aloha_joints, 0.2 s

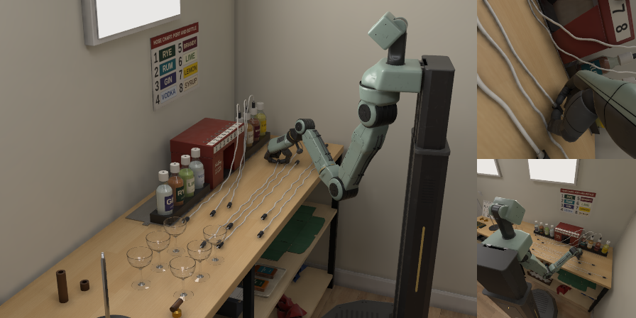R joints 50 18 109 13 -85 -54, 496 -438 2, 0 -44 -90, 100 -1 1, 5, tips 22 39 128, 24 73 130, 8 53 90, -14 48 80. Torso joints 516. Base. Camera 155 2368 1125, 17 -91 -37, -98 -19 0
[0.877, 0.320, 1.908, 0.235, -1.480, -0.947, 0.04, 0.022, 0.039, 0.128, 0.024, 0.073, 0.130, 0.008, 0.053, 0.090, -0.014, 0.048, 0.080, 0.516, 0.000, 0.000, 0.000]

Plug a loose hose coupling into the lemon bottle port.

[0.878, 0.319, 1.905, 0.233, -1.479, -0.950, 0.04, 0.022, 0.039, 0.128, 0.025, 0.071, 0.130, 0.008, 0.053, 0.089, -0.014, 0.048, 0.080, 0.516, 0.000, 0.000, 0.000]
